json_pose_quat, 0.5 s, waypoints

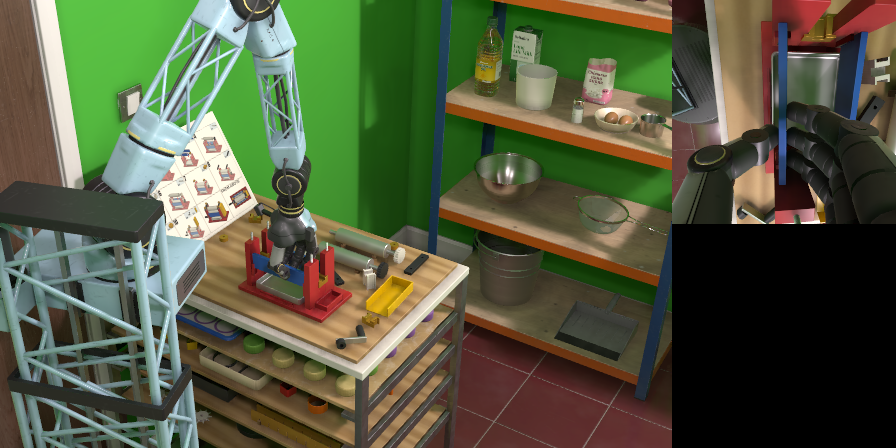R 437 -213 117, 12 9 -99, 93 -36 8, 3, tips 0 -16 176, 30 10 178, 0 11 177, -30 12 178. Base. Camera -1331 -820 1347, 83 23 -51, 27 -96 0
{"arm": {"position": [0.437, -0.213, 0.117], "rotation": [0.002, -0.823, -0.564, -0.073], "gripper": 0.003, "thumb": [0.000, -0.016, 0.176], "index": [0.030, 0.010, 0.178], "middle": [0.000, 0.011, 0.177], "ring": [-0.030, 0.012, 0.178]}, "base": [0.000, 0.000, 0.000]}

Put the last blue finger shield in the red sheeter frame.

{"arm": {"position": [0.438, -0.215, 0.105], "rotation": [0.025, -0.822, -0.564, -0.073], "gripper": 0.000, "thumb": [0.000, -0.006, 0.173], "index": [0.030, 0.004, 0.175], "middle": [0.000, 0.004, 0.175], "ring": [-0.030, 0.006, 0.175]}, "base": [0.000, 0.000, -0.001]}
